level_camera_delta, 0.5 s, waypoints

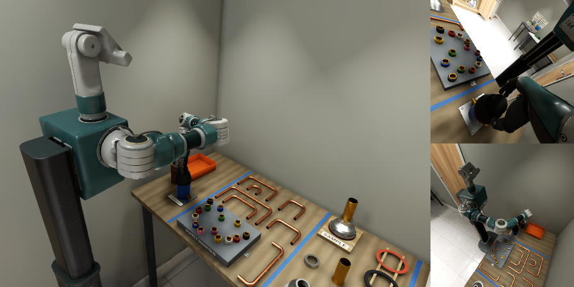R -118 702 1064, -1 100 0, -27 -1 -96, 56, tips 15 11 124, 24 83 126, 6 82 126, -10 41 66, -21 39 59. Base. Camera 1711, 2 47 88, 100 -5 0

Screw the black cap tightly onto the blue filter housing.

R503501499500377499499t500500500i500501500m500501500r500500500l500500500 B500500500
